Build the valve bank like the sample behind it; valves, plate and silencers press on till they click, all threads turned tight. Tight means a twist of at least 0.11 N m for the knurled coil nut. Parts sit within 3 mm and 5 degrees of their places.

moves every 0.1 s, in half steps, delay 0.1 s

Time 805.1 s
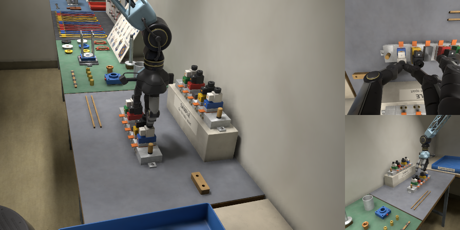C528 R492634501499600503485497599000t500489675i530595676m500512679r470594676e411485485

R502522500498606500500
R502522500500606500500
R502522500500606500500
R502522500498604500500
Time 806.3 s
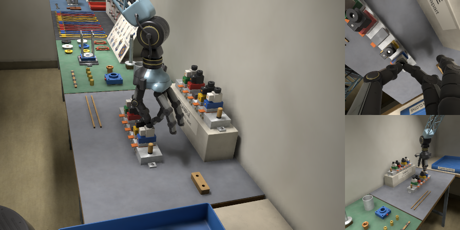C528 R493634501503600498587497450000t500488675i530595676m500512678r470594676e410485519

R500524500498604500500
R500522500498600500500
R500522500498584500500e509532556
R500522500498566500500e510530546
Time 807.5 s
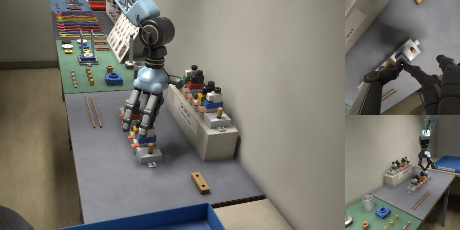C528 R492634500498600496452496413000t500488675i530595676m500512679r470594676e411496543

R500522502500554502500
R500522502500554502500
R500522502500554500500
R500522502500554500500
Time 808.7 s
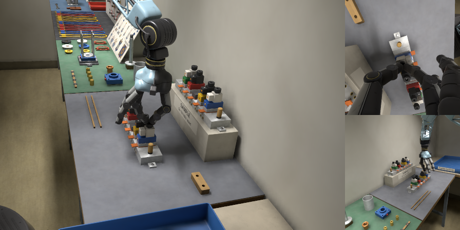C528 R492634500497600499400497507000t500489675i530595676m500512678r470594676e413507556

R502502500500496500500
hold
hold
hold
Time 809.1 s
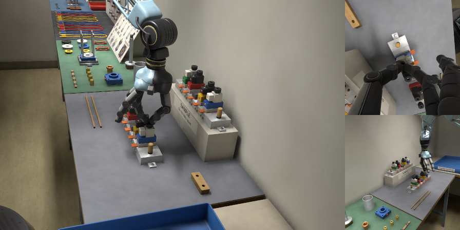C528 R492634500496600500401496511000t500489675i530595676m500512678r470594676e413507557

hold
R502500500t500522488m500463478r500501500
R502498500t500507496i500508496m500480489r500508497
Rt500477502i500517491m500515500r500521488
R502496500t500462502i500523487m500541500r500519489
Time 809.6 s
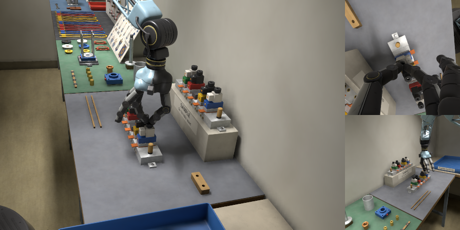C528 R492634500496600499401496512000t500489675i530597675m500512678r470597675e413507557

R502488500t500456501i500519487m500547500r500520487
R500480500t500469499i500514489m500531499r500513490
R500470500m500512499
R500462500
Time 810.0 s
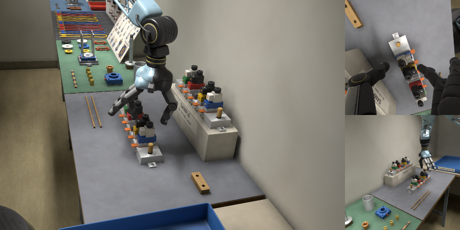C528 R493632500497600500401497511080t500449677i530621660m500553678r470621660e412506557

R500442500500500498500
R496424500500498496500
R482410498500492496500
R464414496500484498500
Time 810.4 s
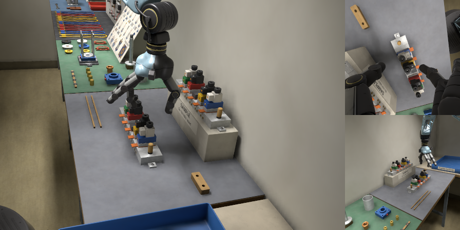C528 R492620500498600500401498511090t500443676i530624657m500556678r470624657e407499556

R441428489500472498500
R419446484500462498500
R406462480500456500500e423426472
R402472480500452502500e423432468
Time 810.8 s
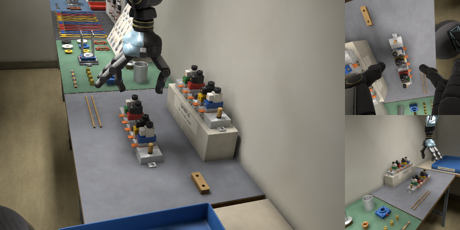C528 R481605498501600500400501492090t500442676i530625657m500556678r470624657e393484552

R403480482500452502500
R405482482500454502500
R415486483500460502500
R429490487498466502500
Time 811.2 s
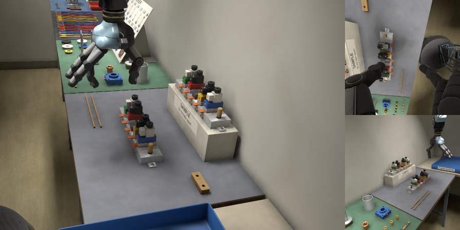C528 R461600494501600501409501459090t500442676i530625657m500556678r470624657e376470543

R449492490498474502500
R465494494500484502500
R482498498500492502500
hold
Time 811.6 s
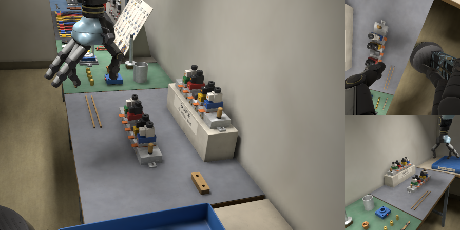C528 R450598492501600500418501442090t500442676i530625657m500556678r470624657e366463536

hold
hold
hold
hold
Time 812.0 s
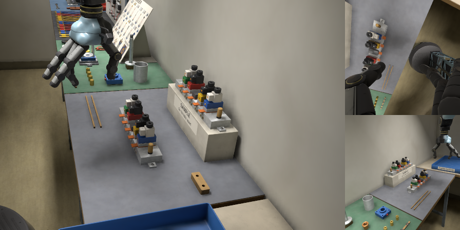C528 R449599492500600500419500441090t500442676i530625657m500556678r470624657e366463536

hold
hold
hold
hold
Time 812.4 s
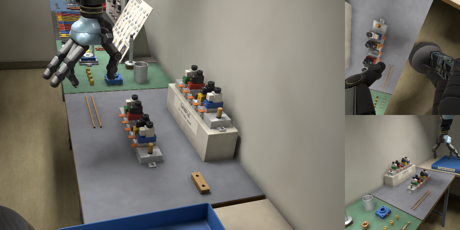C528 R449599492500600500419500441090t500442676i530625657m500556678r470624657e366463536

hold
hold
hold
hold
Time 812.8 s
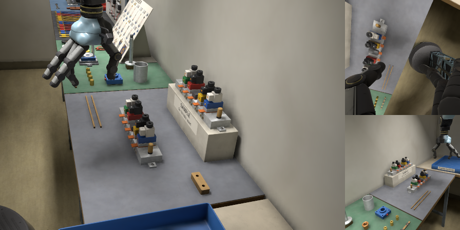C528 R449599492500600500419500441090t500442676i530625657m500556678r470624657e366463536

done
